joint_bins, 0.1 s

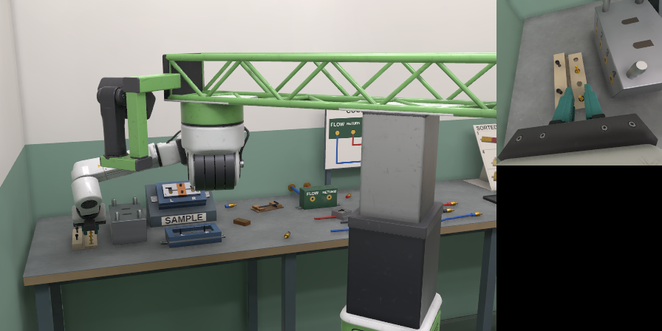R joints 54 87 -102 97 -140 81 97, 910 -170 880, 50 -50 -71, -70 -71 0, 22. Torso joints 381. Base. Camera -327 1020 1455, 47 -85 -22, -88 -48 -1

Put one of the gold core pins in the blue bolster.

127 126 127 127 126 127 128 59 128 128 128 128
